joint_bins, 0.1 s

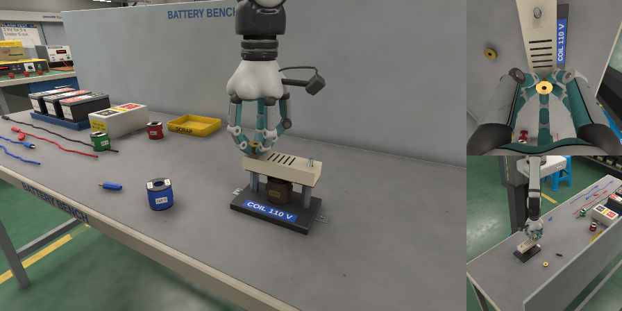R joints 40 43 96 0 41 -167, 491 -365 940, 0 0 -100, -59 81 0, 23, tips 0 -19 146, 19 -6 146, 11 16 146, -12 16 146, -19 -6 146. Torso joints 776. Base. Camera 95 -588 1128, 74 52 -42, 57 -82 -1

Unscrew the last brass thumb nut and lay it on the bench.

128 129 127 128 128 130 16 128 125 129 132 127 130 130 131 130 125 130 130 124 127 130 128 128 128 128
